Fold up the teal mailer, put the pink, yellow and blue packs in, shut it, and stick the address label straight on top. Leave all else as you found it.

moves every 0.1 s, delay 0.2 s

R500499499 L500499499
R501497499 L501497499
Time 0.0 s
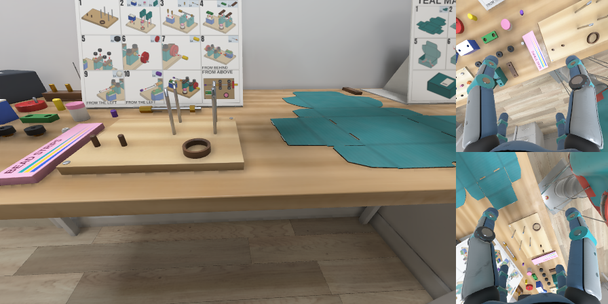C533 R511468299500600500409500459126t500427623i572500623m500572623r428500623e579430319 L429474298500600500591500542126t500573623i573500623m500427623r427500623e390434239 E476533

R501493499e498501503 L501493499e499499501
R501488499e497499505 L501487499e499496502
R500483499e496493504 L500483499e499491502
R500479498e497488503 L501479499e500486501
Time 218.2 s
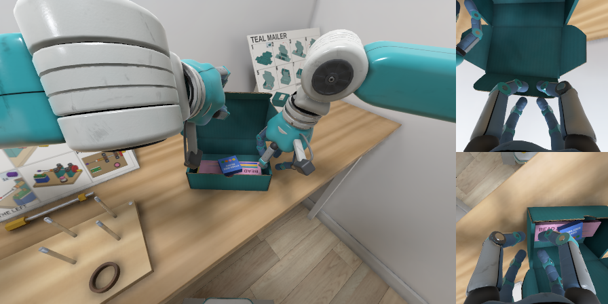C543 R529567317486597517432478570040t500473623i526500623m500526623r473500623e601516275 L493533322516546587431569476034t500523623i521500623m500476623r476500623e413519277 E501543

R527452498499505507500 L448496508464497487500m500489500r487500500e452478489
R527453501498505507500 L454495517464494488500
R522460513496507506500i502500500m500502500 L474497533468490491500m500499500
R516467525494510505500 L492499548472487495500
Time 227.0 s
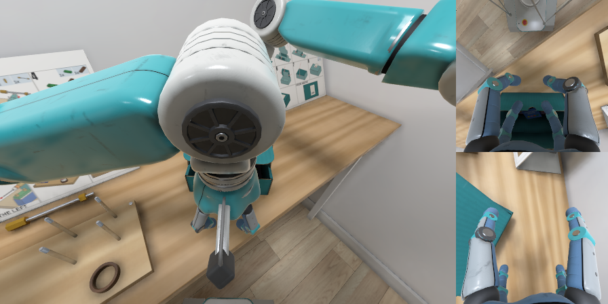C543 R496553350447584510528506596126t500427623i573500623m500573623r427500623e568507286 L502565284501599516427511433051t500532623i532500623m500468623r468500623e431526273 E501543

Rt500493496i507500497m500506497r494500497
Ri506500497m500505497r494500497
Rt500497498m500504497r495500497
Ri502500498m500504497
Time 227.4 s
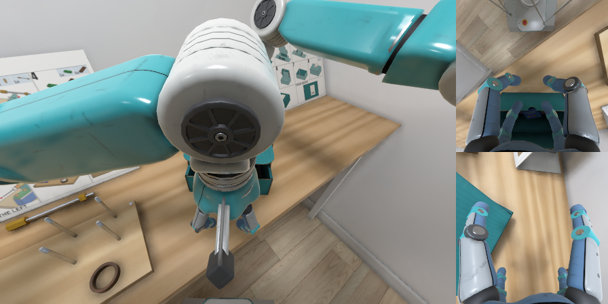C543 R496553350447584510528506596126t500415616i582500619m500581620r419500620e568507286 L502565284501599516427511433051t500532623i532500623m500468623r468500623e431526273 E501543

Ri502500498m500505497r498500498
Ri502500498m500505497r497500498
Ri504500497m500503498r496500497
Rr497500498
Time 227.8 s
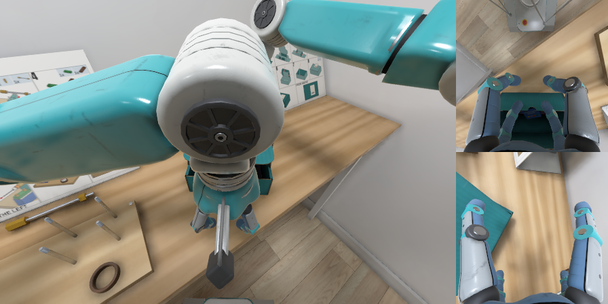C543 R496553350447584510528506596126t500413615i584500617m500586616r416500617e568507286 L502565284501599516427511433051t500532623i532500623m500468623r468500623e431526273 E501543

hold
R500501498 L500499499
R500516491500501500500e504508496 L498499496500501500500e497497504
R499529486500502500500 L497499493500502500500e495495506
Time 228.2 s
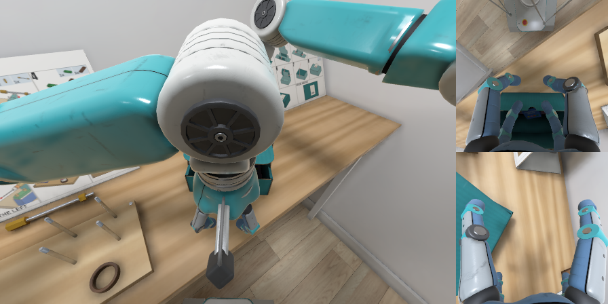C543 R496553350447584510528506596126t500413615i587500615m500588615r413500615e568508286 L502565284501599516427511433051t500532623i532500623m500468623r468500623e431526273 E501543

R500523489 L498499495e496495506
R500508495 L499500498e498495505
R500501498t500499500 L500500501e499496503
R500502498t500499499 L500500502e500498501
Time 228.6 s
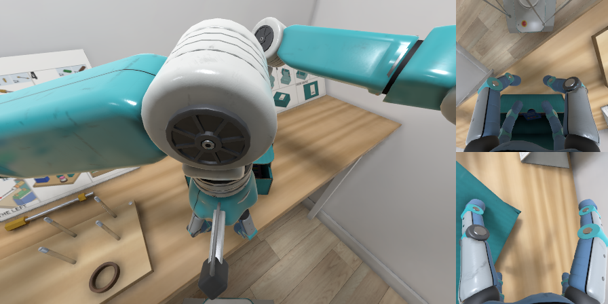C543 R496562347447584511529506595126t500412615i587500615m500588615r413500615e569512284 L501565283501599516426511434051t500532623i532500623m500468623r468500623e430524275 E501543

R499504496t500499499 L500499503
R500505495 L500499505
L500500506
R500500498 L501501506
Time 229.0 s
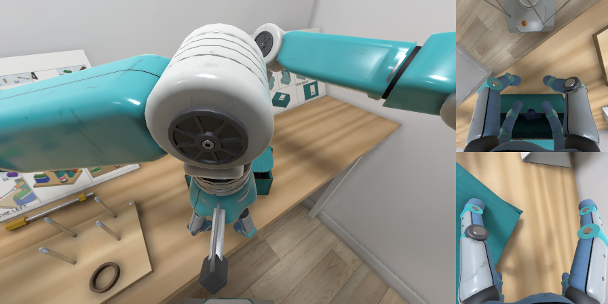C543 R496564346447584511529506595126t500411614i587500615m500588615r413500615e569513283 L501566284501599515426511434051t500532623i532500623m500468623r468500623e429523276 E501543

R500498499 L501503507
R500497499 L500504507
R500496499 L500505510
R500495499 L500505512
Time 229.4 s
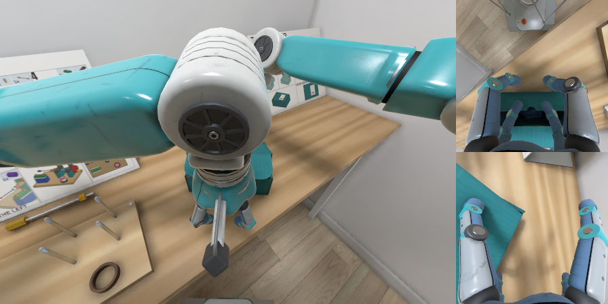C543 R496565345447584511529506595126t500412614i587500615m500588615r413500615e570513283 L501567287501599515426511434051t500532623i532500623m500468623r469500623e429523277 E501543

R499495498 L501503514r497500500
R499495498 L501501515
R500496498 L501500516r495500501
R500496498 L501499515r494500501
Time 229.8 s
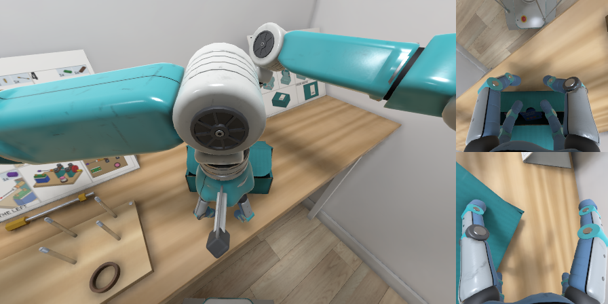C543 R496563345447584511530506595126t500414615i587500615m500588615r413500615e570513283 L501569292501599515426511434051t500532623i532500623m500468623r471500623e430522278 E501543

Rr499500499 L501498514r494500501
L500498511
R499503498r498500499 L500498507r495500501
R500508498 Lr496500500
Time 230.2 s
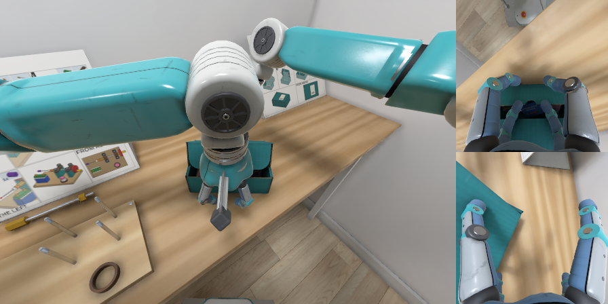C543 R496562345447584511529506595126t500413615i587500615m500588615r413500615e570513283 L502570298501599515426511434051t500532623i532500623m500468623r468500623e430520279 E501543

R500510499
R500511499r499500499 L500499498
R500510499r498500498 L500499496
R500510499 L500498494r498500500
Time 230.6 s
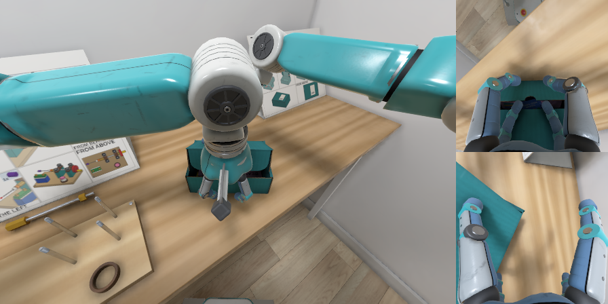C543 R496565345447584511529506596126t500410613i587500615m500588615r411500614e569514283 L502570300501599515426511434051t500532623i532500623m500468623r467500623e430520279 E501543

R500510499 L499497490
R500510499 L499496485
R500508499r502500502 L499493480r500500501
R500506499r504500503 L499489477r502500500
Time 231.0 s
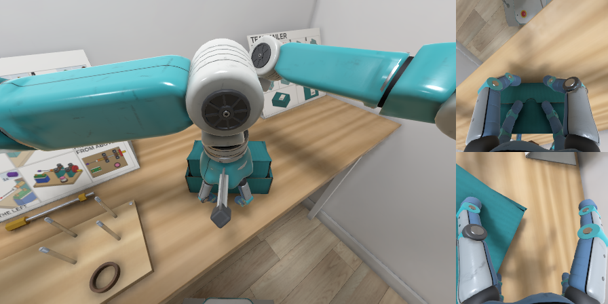C543 R496569345447584510529506596126t500409612i587500615m500588615r411500613e567514282 L502569296501599516426511434051t500532623i532500623m500468623r466500623e430521278 E501543

R500506500 L498485478
R500505500r504500503 L499484480
R500504501r502500501 L499486485e501496504
R500503500r499500499 L500490490e500493507
